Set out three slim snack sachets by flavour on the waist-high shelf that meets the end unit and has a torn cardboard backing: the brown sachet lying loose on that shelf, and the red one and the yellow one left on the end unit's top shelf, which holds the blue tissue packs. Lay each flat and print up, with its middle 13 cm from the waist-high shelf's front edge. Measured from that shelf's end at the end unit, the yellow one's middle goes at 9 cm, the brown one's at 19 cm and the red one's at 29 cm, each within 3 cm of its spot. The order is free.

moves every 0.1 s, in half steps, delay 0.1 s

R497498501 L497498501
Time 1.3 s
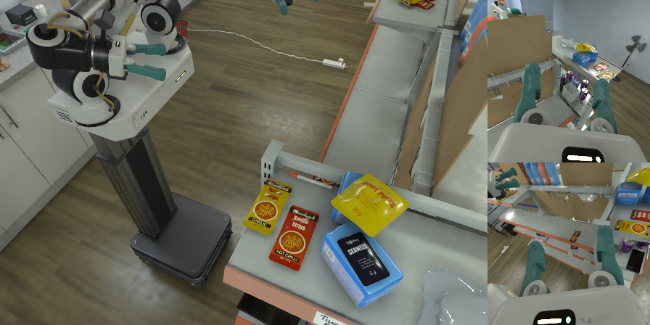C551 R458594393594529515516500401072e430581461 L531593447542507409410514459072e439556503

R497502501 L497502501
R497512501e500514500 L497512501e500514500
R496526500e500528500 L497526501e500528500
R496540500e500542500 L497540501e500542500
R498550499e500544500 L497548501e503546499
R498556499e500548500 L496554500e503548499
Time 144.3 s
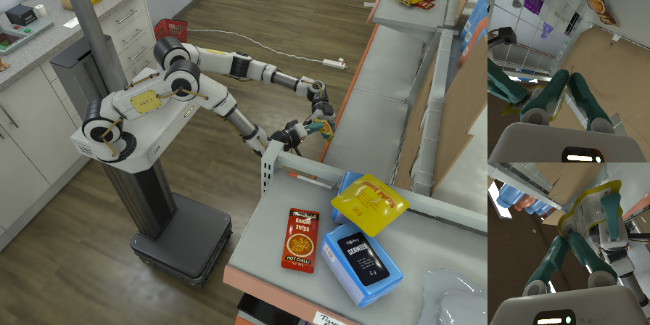C551 R556689443589501546483593533001e454633431 L565707446511518402595529516001e488689528

hold
hold
hold
hold
hold
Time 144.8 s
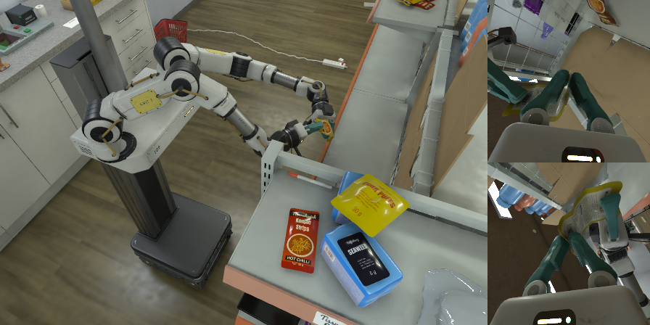C551 R556689443589501546483593533001e454633431 L565707446511518402595529516001e487689528

hold
hold
hold
hold
hold
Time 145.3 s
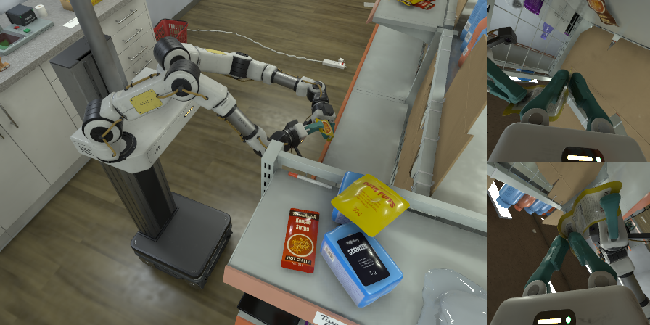C551 R556689443589501546483593533001e454633431 L565707446511518402595529516001e487689528

hold
hold
hold
hold
hold
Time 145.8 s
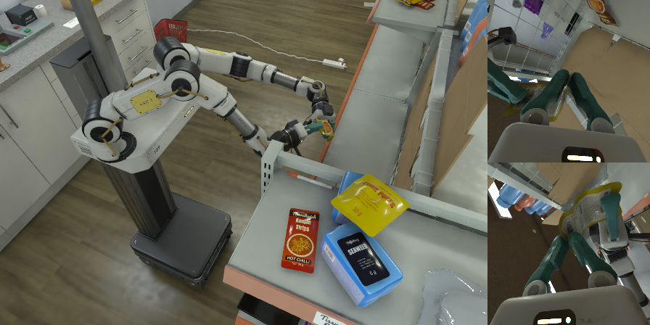C551 R556689443589501546483593533001e454633431 L565707446511518402595529516001e488689528

hold
hold
hold
hold
hold
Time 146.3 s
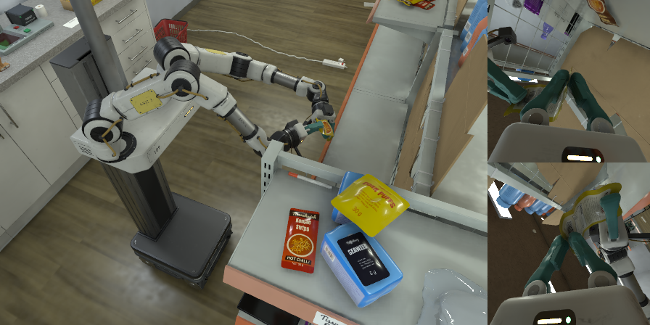C551 R556689443589501546483593533001e454633431 L565707446511518402595529516001e488689528

hold
hold
hold
hold
hold
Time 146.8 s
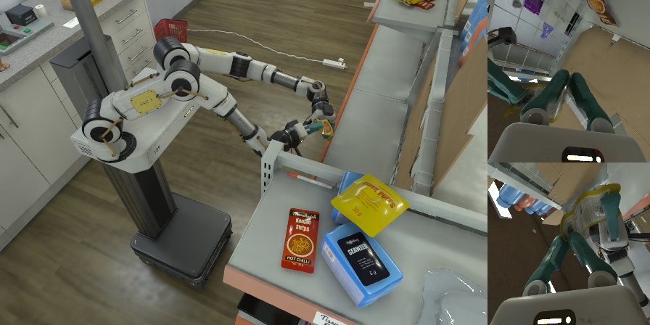C551 R556689443589500546483593533001e454633431 L565707446511518402595529516001e488689528

L500492500507496488500
L503488502512494477500
L507484504516492467500
L507482504518492464500
L507482504519492465500
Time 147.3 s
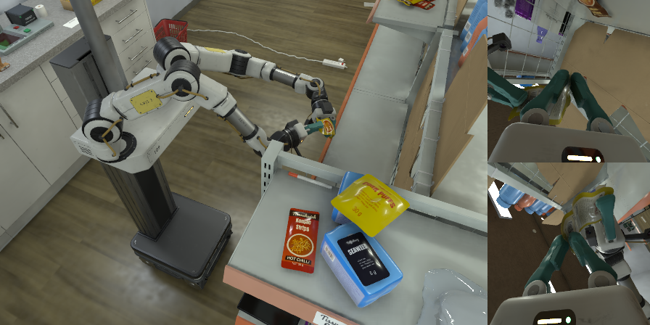C551 R556689443589500546483593533001e454633431 L566705447517522404597516520001e487687531

L509482505519492465500
L509482505518494464500
L507482504518494464500
L505482503518492464500
L507482504519492465500
